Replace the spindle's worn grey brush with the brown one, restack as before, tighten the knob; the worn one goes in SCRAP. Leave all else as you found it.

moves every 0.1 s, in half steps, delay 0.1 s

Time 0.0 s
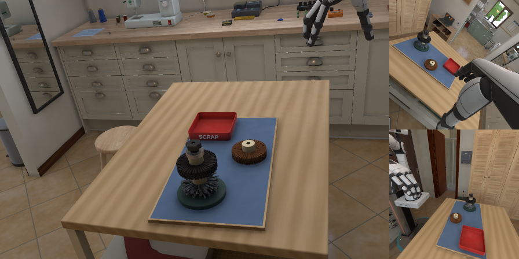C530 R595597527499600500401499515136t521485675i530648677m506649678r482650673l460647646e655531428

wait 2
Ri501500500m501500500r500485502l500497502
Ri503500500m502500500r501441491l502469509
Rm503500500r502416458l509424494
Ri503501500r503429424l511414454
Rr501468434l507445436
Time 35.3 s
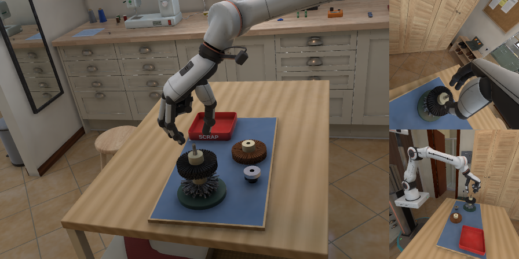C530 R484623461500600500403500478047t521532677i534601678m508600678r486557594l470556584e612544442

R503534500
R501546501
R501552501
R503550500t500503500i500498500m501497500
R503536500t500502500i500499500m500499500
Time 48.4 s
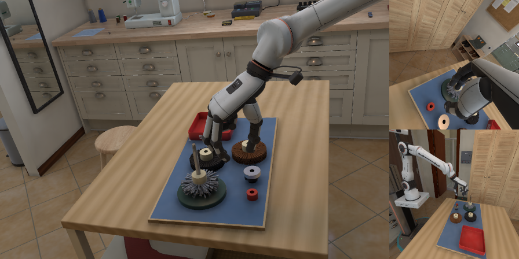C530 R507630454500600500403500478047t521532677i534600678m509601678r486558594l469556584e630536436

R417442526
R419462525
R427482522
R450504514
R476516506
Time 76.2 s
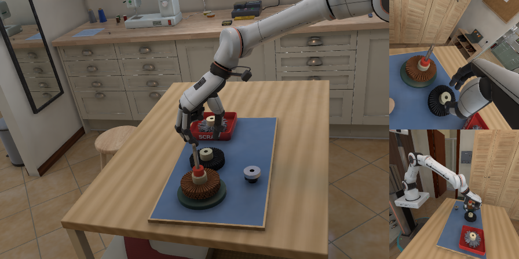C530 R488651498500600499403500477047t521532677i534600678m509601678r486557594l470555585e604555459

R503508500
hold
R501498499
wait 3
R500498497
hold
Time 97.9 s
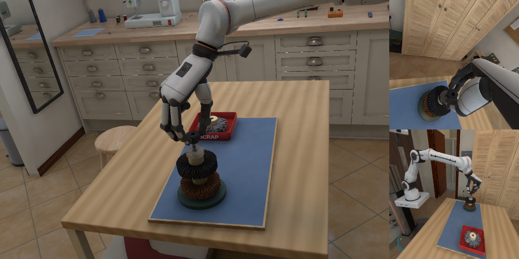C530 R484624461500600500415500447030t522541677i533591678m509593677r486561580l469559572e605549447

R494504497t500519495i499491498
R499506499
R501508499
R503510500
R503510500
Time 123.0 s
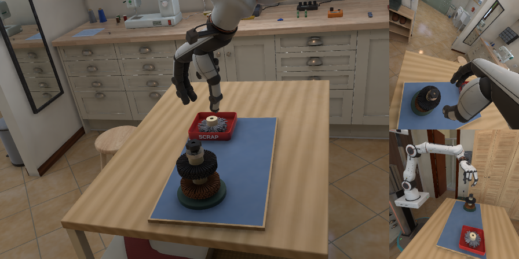C530 R492602463500600499435500576070t521521676i534612678m509613678r486557594l470555584e621539431

done
